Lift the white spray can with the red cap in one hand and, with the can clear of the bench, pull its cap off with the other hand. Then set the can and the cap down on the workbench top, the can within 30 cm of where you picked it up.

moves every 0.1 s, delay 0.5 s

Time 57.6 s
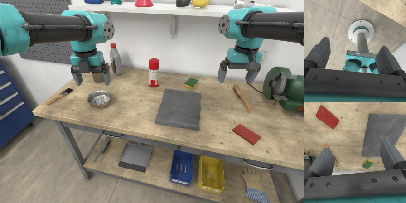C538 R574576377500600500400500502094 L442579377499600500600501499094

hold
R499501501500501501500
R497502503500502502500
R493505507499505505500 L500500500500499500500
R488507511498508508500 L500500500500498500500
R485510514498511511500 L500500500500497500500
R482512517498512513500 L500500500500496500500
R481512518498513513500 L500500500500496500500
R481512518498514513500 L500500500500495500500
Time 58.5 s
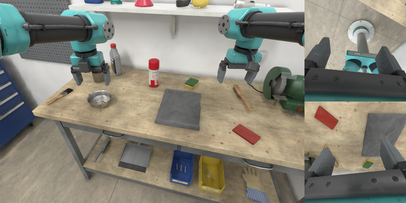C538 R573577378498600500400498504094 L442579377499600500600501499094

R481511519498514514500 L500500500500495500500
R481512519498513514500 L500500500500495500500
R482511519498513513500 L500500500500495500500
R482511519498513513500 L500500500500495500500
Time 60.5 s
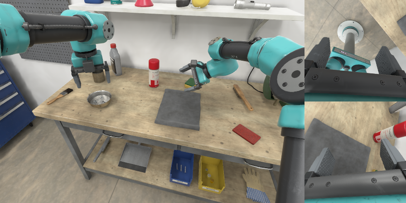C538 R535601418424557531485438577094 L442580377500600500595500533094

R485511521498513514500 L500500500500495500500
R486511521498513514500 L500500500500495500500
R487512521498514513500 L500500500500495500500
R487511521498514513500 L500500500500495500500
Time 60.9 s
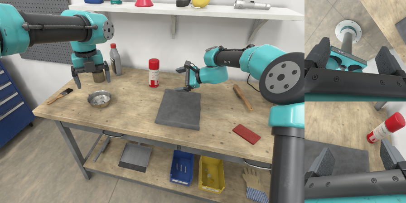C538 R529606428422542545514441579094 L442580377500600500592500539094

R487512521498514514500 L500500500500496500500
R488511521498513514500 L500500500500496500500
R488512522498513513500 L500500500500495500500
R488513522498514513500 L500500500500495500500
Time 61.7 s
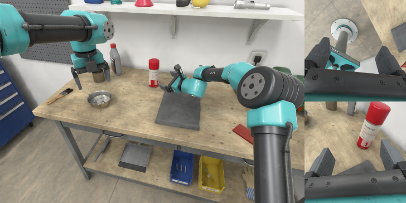C538 R517616446434516573564462566094 L442580377500600500585500552094

R491512521499512513500 L499500500500496500500
R493511518499511511500
R496509514499509509500 L500500500500498500500
R498506509499506506500
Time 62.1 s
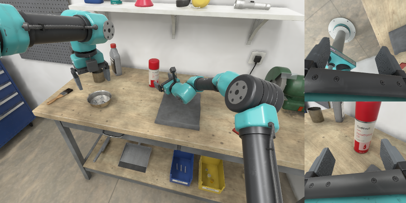C538 R511622457451506587585481549094 L442580377500600500581500559094

R499503505500503503500
hold
hold
hold
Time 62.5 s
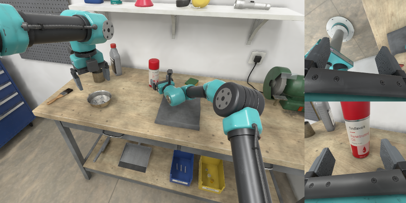C538 R508627465464501593593497536094 L442580377500600500578500563094

hold
R498501506
R496503515
R492505527
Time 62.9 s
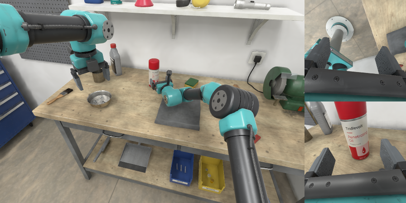C538 R508628466467500594594500533094 L442580377500600500578500563094

R489504537
R488504537
R489502531
R492501523
R495500517
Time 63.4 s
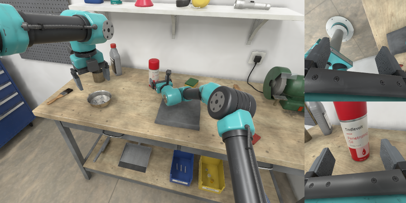C538 R507628469467500594594500533094 L442580377500600500578500563094

R498499511
R498500506
hold
R500501501
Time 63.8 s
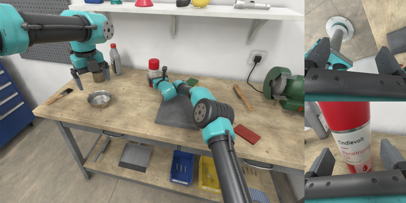C538 R503630484467500594594500533094 L442580377500600500578500563094

R501499501500501500500
hold
hold
R500500500500500500460
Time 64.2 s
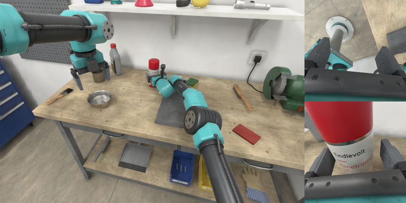C538 R501630489467500594594500533094 L442580377500600500578500563094

R500500500500500500460
R500500500500500500460
R500500500500500500460
R500500500500500500460
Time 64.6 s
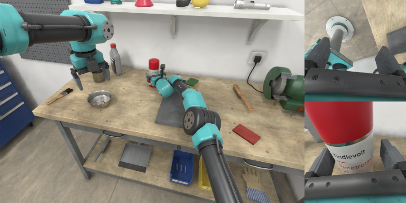C538 R501630489468500595595500532094 L442580377500600500578500563094

R500500500500500500490
R500500500500500500490
R500498500500500500490 L502500502
R500495499 L504499506
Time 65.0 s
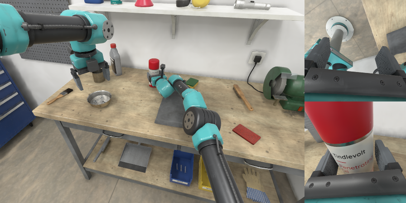C538 R501630489467500595595500533070 L442580377500600500578500563094

R499490498 L506499511
R498486497 L509499515
R497484494 L512499519
R496482490 L514498521
R493483486500499500500 L514499522
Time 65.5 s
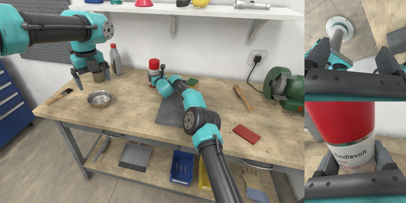C538 R501630489468500595595500532069 L442580378500600500578500563094

R491484482500498500500 L514499522
R488483475500496500500 L514499522
R484483467500495500500 L514499522
R479485460501493500500 L513499522
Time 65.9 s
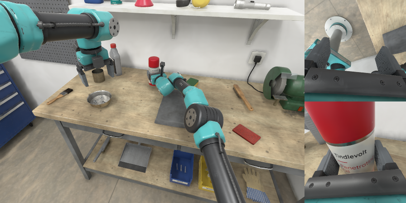C538 R500624487468500595595500532069 L447579385500600500578500563094

R477487455500492501500 L513499522
R476489452500492501500 L514500522
R475491452500492500500 L514500522
R475494452500491500500 L514500522
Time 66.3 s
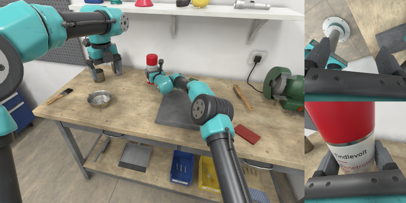C538 R496617478464501593593500536069 L453578394500600500578500563094

R476495452500491500500 L514501522
R475496451500491500500 L515502522
R475497451500492500500 L514503522
R477498455501492500500 L512503520
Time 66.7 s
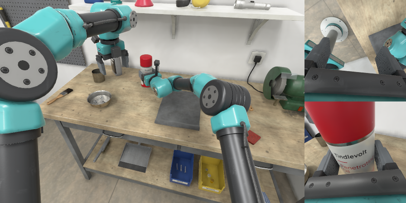C538 R487612461456500590590500544069 L458578403500600500578500563094

R481499462501493500500 L510504517
R486500473500495500500 L508503512
R491499484500497500500 L504503507
R495500493
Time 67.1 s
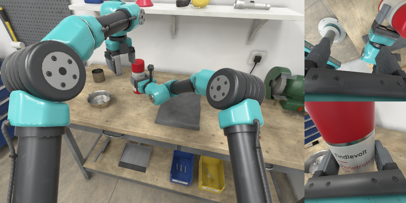C538 R477610441445500584584500555069 L464578412500600500578500563094

R498500498
L500499500
hold
L500501500
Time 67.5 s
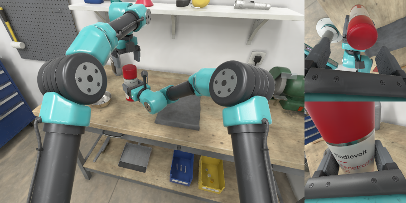C538 R468610424438500578578500562069 L469579420500600500578500563094

L499505500
L498511500
L496520500
L496527500
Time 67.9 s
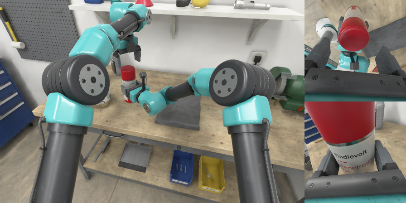C538 R468610423437500578578500563069 L469580420500600500578500563094

L497527500
L499523500
L499516500
L500509500
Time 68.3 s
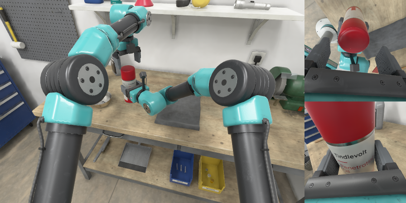C538 R468610423437500578578500563069 L469582420500600500578500563094

L500503500
L500501500
hold
hold
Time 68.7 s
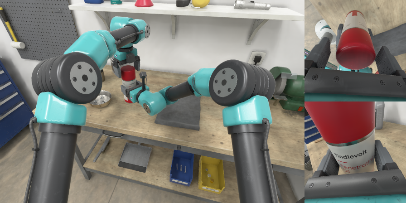C538 R468610423437500578578500563069 L468593420500600500578500563094

L500500500500500500460
L500500500500500500460
L500500500500500500460
L500500500500500500460
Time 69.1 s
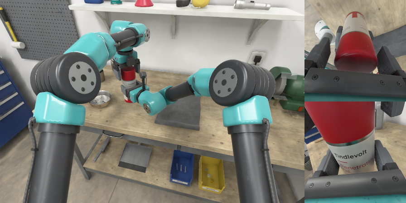C538 R468610423437500578578500563069 L467596420500600500578500563094

L500500500500500500460
L500500500500500500490
L500500500500500500490
L500498500500500500490
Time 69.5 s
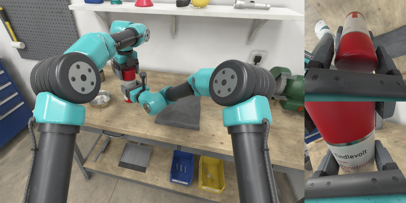C538 R468610423437500578578500563069 L467596420500600500578500563075

L500495499
L500490499
L500485499
L500484500
L500481500
L500476500
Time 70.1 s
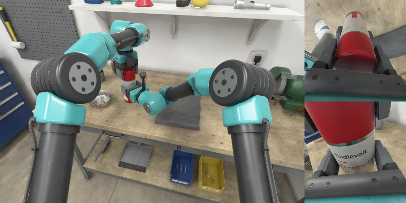C538 R468610423437500578578499563069 L468595421500600500578500563069

L500474500
L500480500
L500487500
L500494500
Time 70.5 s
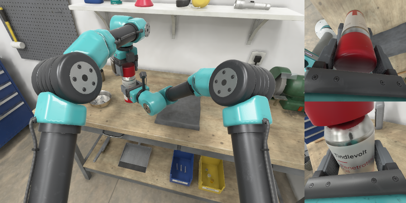C538 R468610423437500578578500563069 L468590420500600500578500563069

hold
hold
R503500504
R506500511
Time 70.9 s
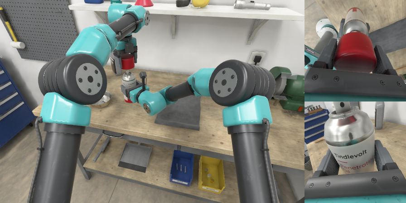C538 R468610423437500578578500563069 L467580420500600500578499563069

R511500521 L501502500
R515500530 L502506500
R519501537 L503512500
R522503543 L503517500
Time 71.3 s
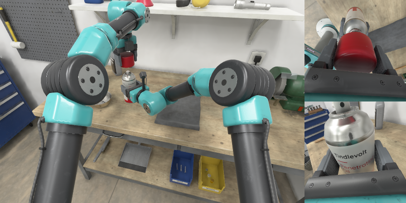C538 R468610423437500578578500563069 L467579420500600500578500563069

R523506544 L502524500
R522508543 L501530500
R522512543 L501537500
R521516541 L501542500
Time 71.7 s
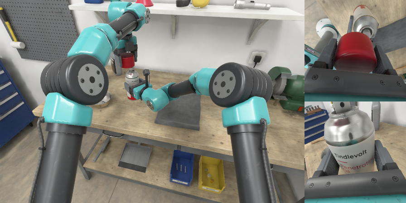C538 R472610431437500578578500563069 L468580420500600500578500563069

R518522535 L500548500
R513524527 L500550500
R509524518 L500551500
R505521510 L500551500
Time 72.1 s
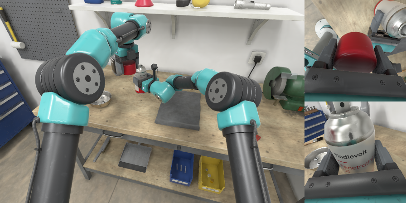C538 R483614452437500577577499563069 L469592420500600500578500563069

R502516504 L500552500
R500511501 L501551500
R500506500 L500545500
R500504500 L499542500500499500500
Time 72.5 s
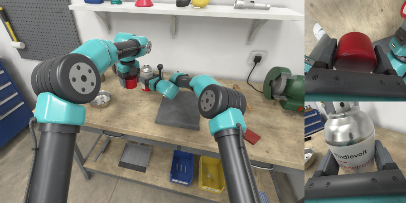C538 R490623466437500578578499563069 L469613421500600500578500563069

L500534500
L501526500
L500518500
R500501500 L499511500
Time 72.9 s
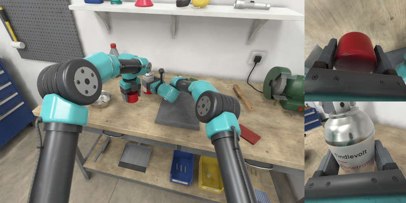C538 R491629467437500578578499563069 L469632420500600500578500563069

L500507500
L500504500
L501504500
hold
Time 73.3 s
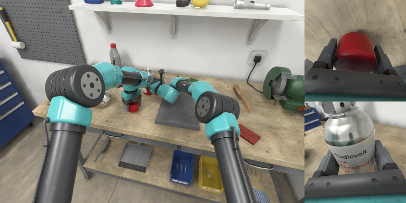C538 R491630467437500578578499563069 L469648420500600500577500563069

hold
R500501500500500500525 L500504499500500500525
hold
L500503500
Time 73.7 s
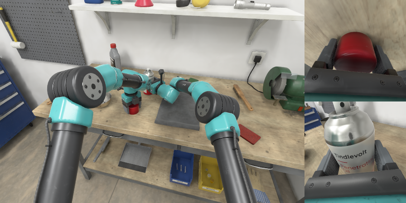C538 R491630467437500578578499563069 L469650421500600500577500563069

R500500500
hold
hold
R502500498 L500497500
R505500495 L500492500
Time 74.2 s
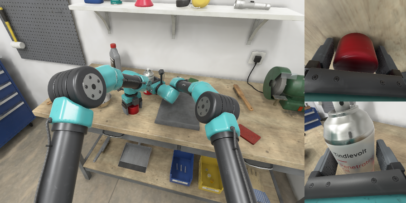C538 R491630467437500578578500563084 L469651420500600500577500563086

R510499488 L500482500
R516499479 L500472500
R523497472 L499462499
R527495467 L497455498
R528493467 L494455494
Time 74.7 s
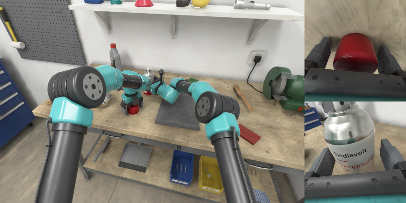C538 R491630467437500578578499563094 L469651420500600500577500563094

R524491470 L490462491
R519491477 L488473490
R512493484 L489483492
R506496492 L493492495
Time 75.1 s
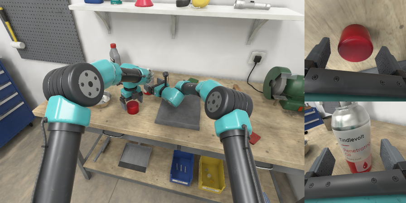C538 R498630459437500578578499563094 L469640420500600500577500563094

hold
hold
hold
R500500500
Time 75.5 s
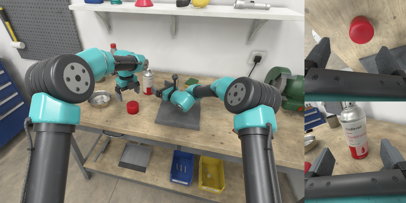C538 R508626446437500578578499563094 L465623417500600500577500563094

hold
hold
hold
hold
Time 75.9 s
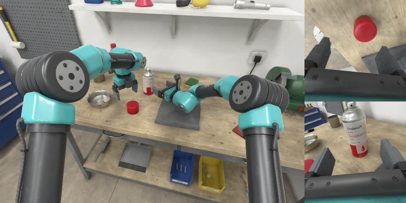C538 R510625444437500578578499563094 L464621416500600500577500563094

hold
hold
hold
hold
